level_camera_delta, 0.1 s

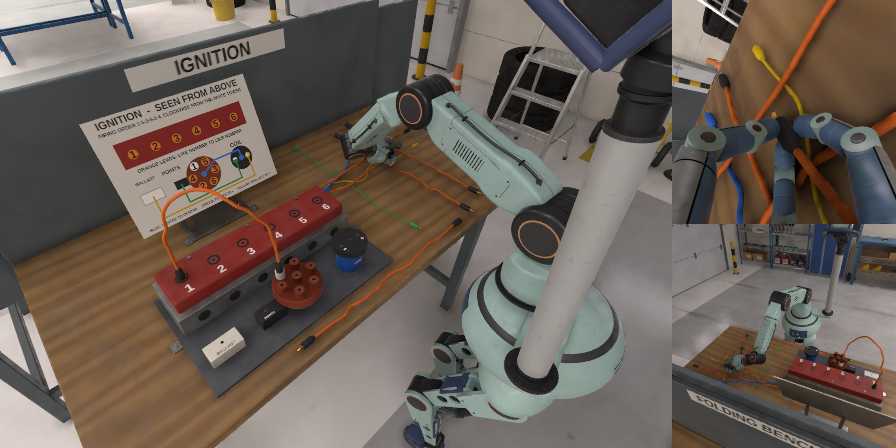R 201 758 1162, 57 52 63, -35 85 -39, 14, tips 0 -13 145, 14 9 147, -13 8 147. Base. Camera 1621, 0 69 72, 100 -1 0

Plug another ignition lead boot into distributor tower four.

R500500500500500500486t500503498i498499499m504499498 B500500500
